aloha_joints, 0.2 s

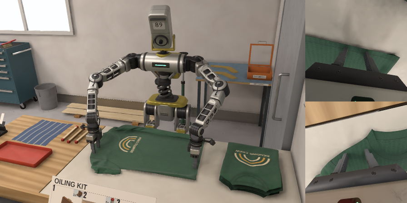R joints 74 36 -108 59 -87 60 -67, 528 -299 816, 0 0 -100, -100 -3 0, 50. L joints 75 40 -109 65 -89 59 118, 511 308 816, 0 0 -100, 100 3 0, 50. Torso joints 487. Base. Camera 1728 499 1729, -86 -30 -40, -31 95 -4
[1.306, 0.701, -1.897, 1.131, -1.552, 1.033, 2.063, 0.46, 1.299, 0.633, -1.886, 1.033, -1.525, 1.048, -1.176, 0.45, 0.487, 0.000, 0.000, 0.000]

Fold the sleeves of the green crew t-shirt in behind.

[1.306, 0.701, -1.897, 1.131, -1.552, 1.033, 2.063, 0.46, 1.297, 0.631, -1.886, 1.030, -1.525, 1.047, -1.177, 0.45, 0.487, 0.000, 0.000, 0.000]
